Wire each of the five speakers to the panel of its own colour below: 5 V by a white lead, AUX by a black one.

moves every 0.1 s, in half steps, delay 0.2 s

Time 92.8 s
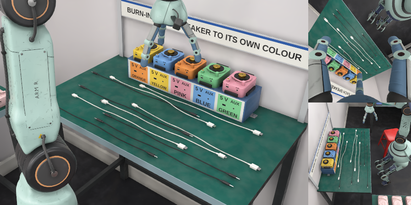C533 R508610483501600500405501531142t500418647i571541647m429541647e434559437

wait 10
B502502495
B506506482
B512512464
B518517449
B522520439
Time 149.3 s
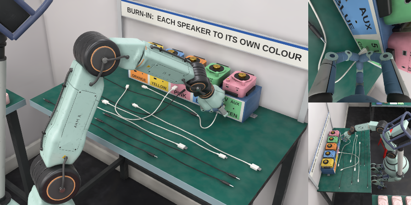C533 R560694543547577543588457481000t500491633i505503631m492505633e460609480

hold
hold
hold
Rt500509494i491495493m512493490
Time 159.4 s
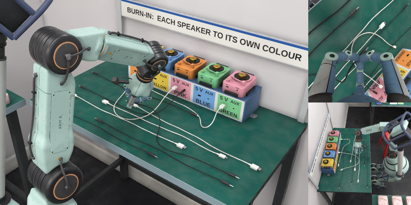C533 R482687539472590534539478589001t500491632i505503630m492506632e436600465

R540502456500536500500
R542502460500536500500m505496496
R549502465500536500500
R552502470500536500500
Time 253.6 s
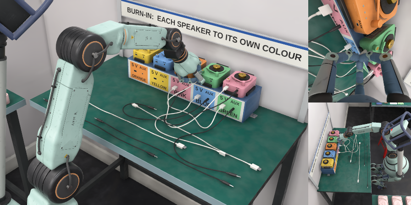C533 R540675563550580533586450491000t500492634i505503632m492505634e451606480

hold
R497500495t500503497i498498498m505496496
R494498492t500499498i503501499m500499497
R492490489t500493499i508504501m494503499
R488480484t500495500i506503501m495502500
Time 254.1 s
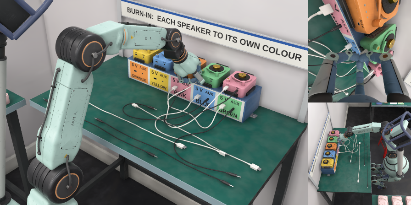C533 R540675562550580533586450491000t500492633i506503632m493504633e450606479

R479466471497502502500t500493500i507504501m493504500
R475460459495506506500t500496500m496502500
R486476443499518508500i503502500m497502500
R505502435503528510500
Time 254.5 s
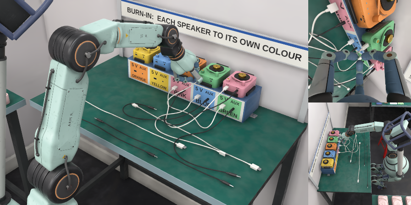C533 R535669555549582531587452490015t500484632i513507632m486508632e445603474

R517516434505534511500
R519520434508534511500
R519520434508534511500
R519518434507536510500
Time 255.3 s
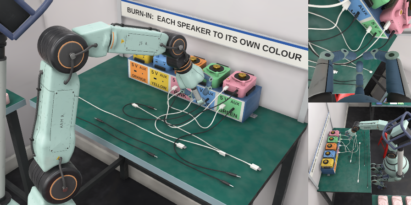C533 R542675526546587516577469444018t500483632i515508633m485509633e441602470

R515520432505536506500
R516520430503536505500
R515518432502536503500
R514518431502536503500
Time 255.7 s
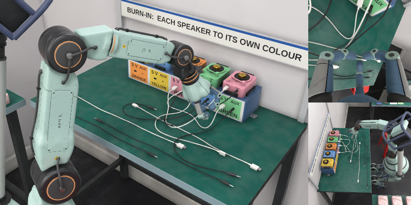C533 R545680511545589507560475424018t500483632i515508633m485509633e441601470

R514518431501536502500
R514518431500538500500
R514518431498538501500
R515518428498538501500
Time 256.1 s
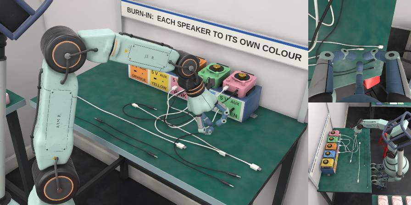C533 R548684495544590496537478410018t500483632i515508633m485509633e442602470

R513518429500536500500
R513520429499536498500
R513538439499532498500
R509554454498524501500
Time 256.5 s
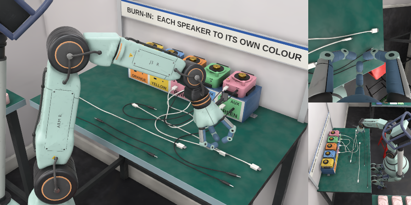C533 R551688479541590485511478403018t500483632i515508633m485509633e445602471

R504554475498514501500
R501542492
R500524500
hold
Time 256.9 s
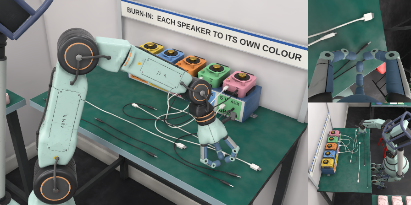C533 R552699472539590479500478402018t500483632i515508633m485509633e451604472

hold
R513504491500498500500
R527512483500496500500
R529520482502496499500
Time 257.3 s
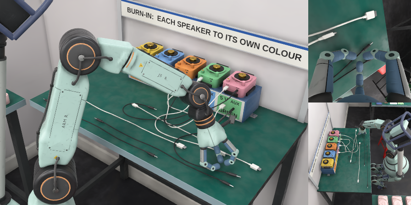C533 R553700472539590480500478403018t500483632i515508633m485509633e452604472

R524522485
R513522491500498500500
R505518497
R500510500
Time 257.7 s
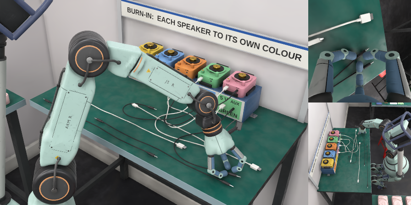C533 R558704469540590481502478402018t500483632i515508633m485509633e457606473

hold
Rt500499501
hold
hold
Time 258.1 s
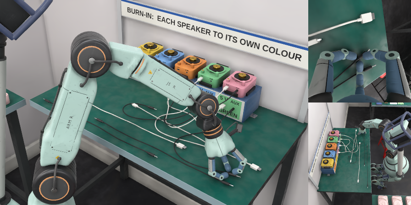C533 R558705469540590481502478402017t500484632i515508633m486509632e458606473

Rm498500501
hold
Rt500498502m498500502
hold
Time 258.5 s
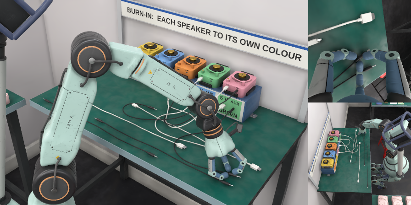C533 R558705469540590481503478402017t500484632i515508633m486509632e458606473

hold
hold
Rm497500502
Rt500504501i496498500m503497501
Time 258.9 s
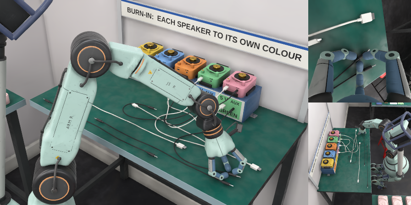C533 R558705469540590481503478402017t500483632i515508633m486509632e458606473

hold
R500504500t500505500i496498500m504497500
Rt500500499i499500500m500499500
Rt500502498i496498498m503498497
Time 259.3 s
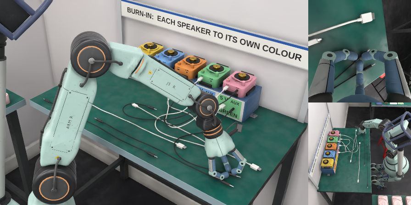C533 R558705469540590481503478402010t500487633i512507632m489507633e458606473

Rt500504498i494496497m506497496
Rt500505497i493496496m507496495
R500504500t500504498
Rt500504498m507496496
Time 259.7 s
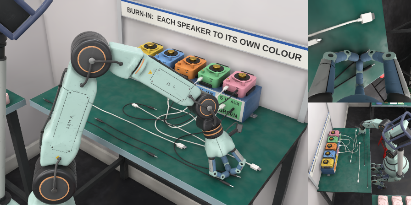C533 R558705469540590481502478402004t500490631i508504630m490506632e458606473

Ri499499501m506495496
R500500500
R500494500i498499501m505496497
R500486500t500503499i499500501m504497498
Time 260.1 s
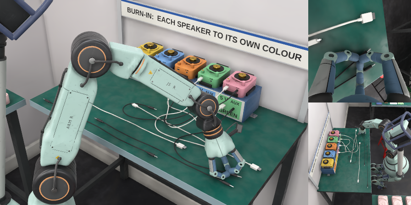C533 R558705469540590481503478402001t500490632i506503628m492505632e458606473

R497474500m504497497
R496466501i498499500
R495466503t500503498m505497497
R495472503
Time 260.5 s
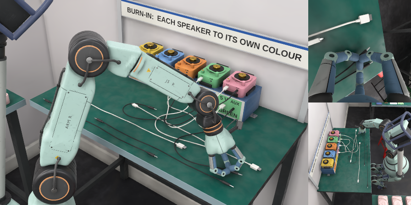C533 R558700469540590481502478402001t500490632i506503630m492505632e455605472

hold
R500494500
hold
R500500500
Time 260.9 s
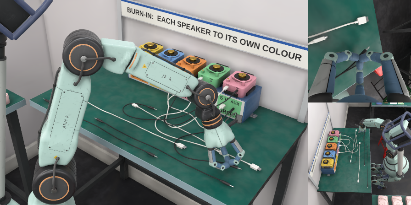C533 R557697469540590481502478402001t500490632i506503630m492505633e453605472

R497496502
R489480505
R478460511
R466438522500496500500
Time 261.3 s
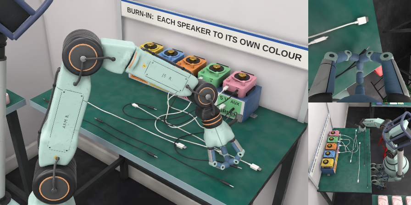C533 R556695470540590481502478402001t500490632i506503630m492505633e451604472

R458426535500490500500
R461434552501480502500t500504498i497499499m505496496
R471452565501472502500t500505497i496498498m506496495
R484472570500466500500t500506497m507495495
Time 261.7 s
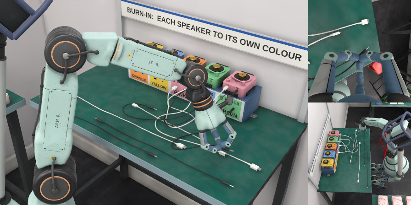C533 R548681477541590484510478403001t500490632i506503630m492505633e440601470

R491486570500462500500i495498497
R495494568501462502500i496498498
R495494568501464502500
R495494568502464499500
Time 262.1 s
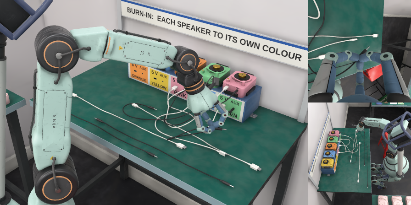C533 R546676493544590496536478409000t500491633i506503630m492505633e438601469

R493492566503462498500t500504497i497498498m506496495
R492492565503462498500
R492492567502462496500
R492492567504464495500
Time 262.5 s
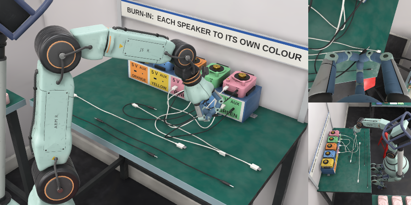C533 R544675508544589509560478423000t500491633i506503631m492505633e438601469

R489490567505464494500
R488490565505464494500t500505497i496498498m506495495
R489488564505464494500i496498497m507495494
R488488563505464494500t500506496i495497497m508495494
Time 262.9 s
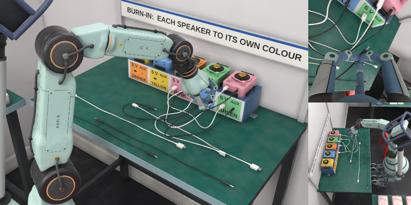C533 R542672524544587523577476441000t500491633i506503631m492505633e439601469

R488488565507462493500t500505497i496498498m506495495
R489490564507464493500
R494498563505468494500t500506496i495497497m507495494
R506518557502478496500t500505497i496498498m507495495
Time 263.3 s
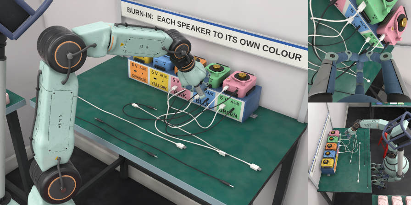C533 R540670538540584537589473463000t500491633i505503631m492505633e441602470

R518530549502488499500
R522526538i497498498m506496496
R519516526
R509506513502500499500m506495495
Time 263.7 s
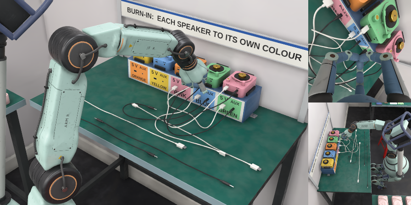C533 R543675549537583542592472473000t500491633i505503631m493505633e448604475

hold
hold
hold
hold
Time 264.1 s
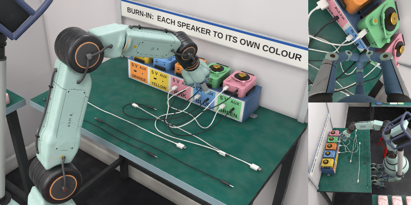C533 R544675551538582543592472473000t500491633i505503631m492505633e450605476

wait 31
R506500505495504503500
R511500512492506506500
R511500512
R509500509
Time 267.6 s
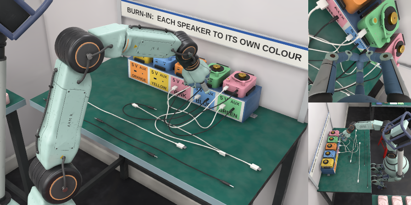C533 R545675551537584540592473472000t500491633i505503631m492505633e452606477

R506500505
R503502505
R503502505
R505502504
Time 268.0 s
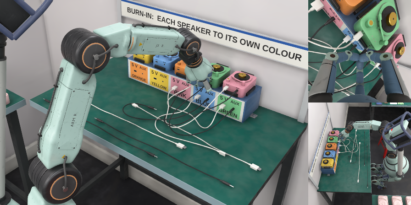C533 R546675553536585539592473471000t500491633i505503631m492505633e454607479

R506500505
R505500506
hold
hold
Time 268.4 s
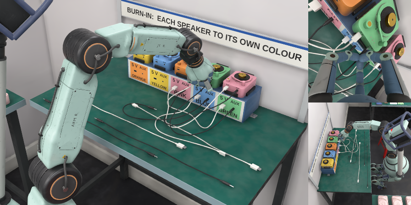C533 R547676554537584539592473471000t500491633i505503631m492505633e455607480

hold
hold
hold
Rt500507495i493496496m509494493
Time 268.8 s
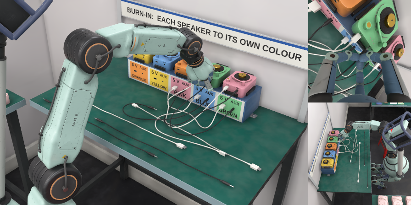C533 R547676555537584539592473471000t500491633i505503631m492505633e455607480

R501500502t500510493i490494492m513491489
R503500505t500511492
R506502508i489494491m514491488
R508502511
R508500511
R510500510t500513490i487493489m516490485
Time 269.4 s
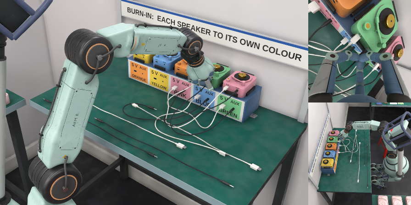C533 R548676556536585539592473472000t500491633i505503631m493505633e456608481

R511502512i486492488m518489484
R510502515t500514489i485491487m518489483
R513502518
Rt500515489
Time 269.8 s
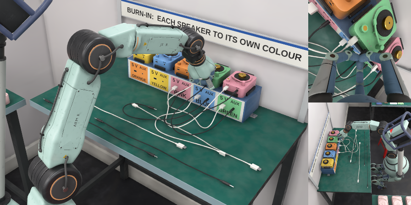C533 R549675557536585539592473472000t500491633i505503631m492505633e457609481

Ri486492487
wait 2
R507504507t500513491i489494491m516492487
R501502502t500511493i491495493m514493490
R499502498500502500500t500510494i493496494m512494491
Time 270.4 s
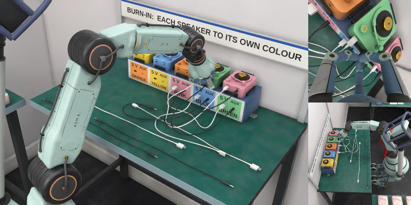C533 R549675557536585539592473472000t500490633i504502631m492504633e457609481

R497502495t500508495i494497496m510495493
R497502495i495497496m509495493
Rt500505497i497498498m506496496
hold
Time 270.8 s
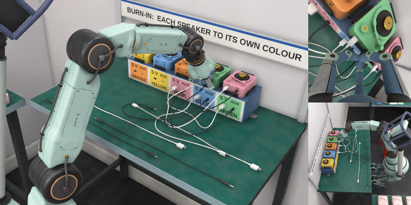C533 R549675556537584539592473471000t500491634i505503631m492505634e456608481

Ri497499498
hold
R498502497t500503498i499500499m503497497
R495500494t500498498i503502500m499499498
R492490489t500493499i508504501m494502499
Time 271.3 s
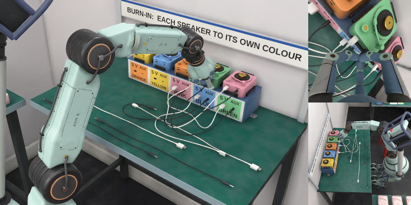C533 R548676556537585539592473471000t500491634i506503632m493506634e456608481

R488480484t500495499i506503501m495501499
R480466472t500494500i507504501m493504500
R472460461500504500500
R470478458498516501500t500497500m497502500
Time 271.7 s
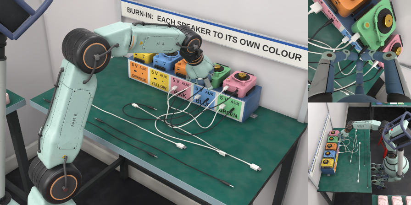C533 R545671552537585539592473471012t500486632i512507632m488507632e452606477

R472502458496528505500
R477516465496534505500
R478520466496538505500
R478520469496536505500
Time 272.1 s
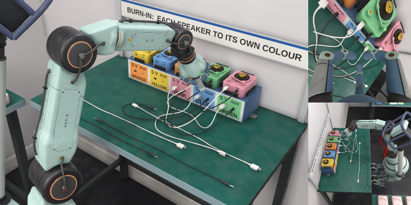C533 R540670543541586531586475455018t500483632i515508633m485509633e444603472

R479520468496536505500
R479520468497536507500
R479520468499536506500
R478520469498538504500
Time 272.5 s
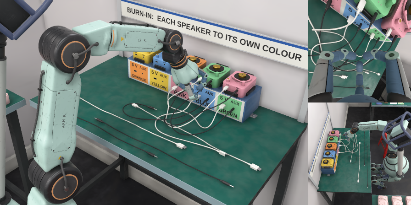C533 R535675536544588518572477434019t500483632i515508633m485509633e441602470

R478520469496538505500
R477520468497538507500
R477520468499536506500
R477518468499536506500
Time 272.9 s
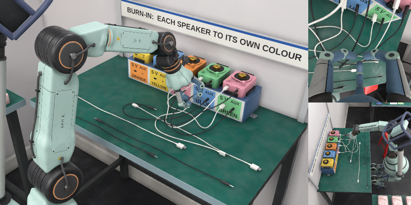C533 R530679528544590504551479417019t500483632i515508633m485509633e440601469

R476518466499536506500
R475518469501536504500
R475518469501536504500
R474516467499536506500
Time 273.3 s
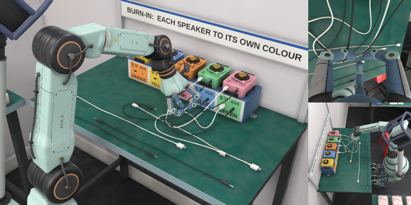C533 R525683521540591493528481406019t500483632i515509633m485509633e439601467

R473516465499536506500
R474516467501538504500
R475520469501536504500
R477540472501530504500
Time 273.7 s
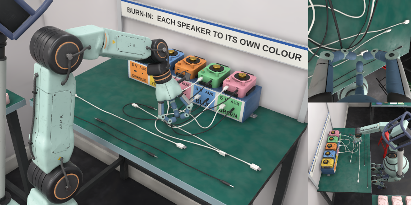C533 R519687513534593483502482402019t500483632i515509633m485509633e438601466

R482556478500524503500
R492554489500514503500
R498542497
R499524498500500500500
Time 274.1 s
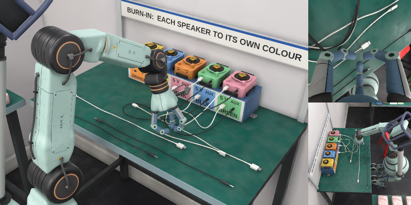C533 R515697509528593478484482403019t500483632i515508633m485509633e440601468

hold
hold
hold
R506502498498496497500
